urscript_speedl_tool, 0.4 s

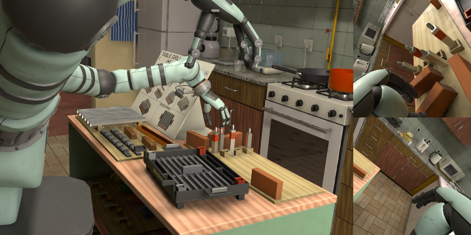R 73 87 647, 0 100 0, 97 0 25, 81, tips 13 -10 103, 18 89 104, 3 90 105. L 147 384 1323, 11 97 20, -87 0 49, 28, tips 13 -19 104, 17 -59 105, 4 -59 106. Base. Camera 1340, 1 27 96, 100 -4 0

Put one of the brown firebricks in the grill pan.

speedl(in_tool([0.000, 0.000, 0.000, 0.00, 0.00, 0.00]), a=5) # right
rq_move(0) # right
set_thumb([0.000, 0.000, 0.000]) # right
set_index([0.000, 0.000, 0.000]) # right
set_middle([0.000, 0.000, 0.000]) # right
speedl(in_tool([0.006, -0.004, 0.025, 0.00, 0.00, 0.00]), a=5) # left
rq_move(167) # left
set_thumb([0.000, 0.000, 0.000]) # left
set_index([0.000, 0.000, 0.000]) # left
set_middle([0.000, 0.000, 0.000]) # left
set_base([0.000, 0.000, 0.000])
